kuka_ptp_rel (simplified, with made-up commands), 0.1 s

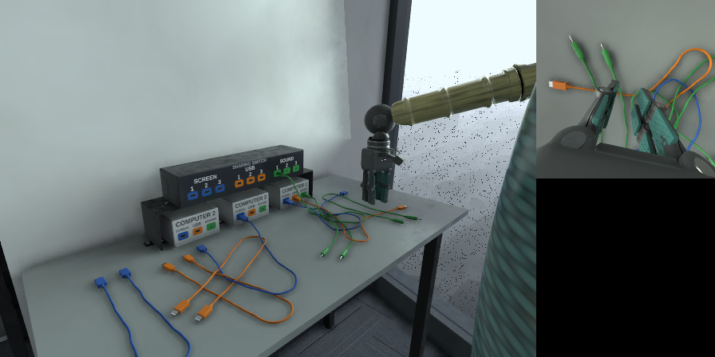R joints 112 63 55 106 -83 -74 -129, 694 -412 76, -4 2 -100, 23 97 1, 32. Torso joints 621. Camera 79 353 430, 81 -50 -30, -53 -85 -2

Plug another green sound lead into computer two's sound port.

PTP_REL {A1 -0.05, A2 0.82, A3 -0.10, A4 0.69, A5 -0.88, A6 -0.21, A7 -6.00}
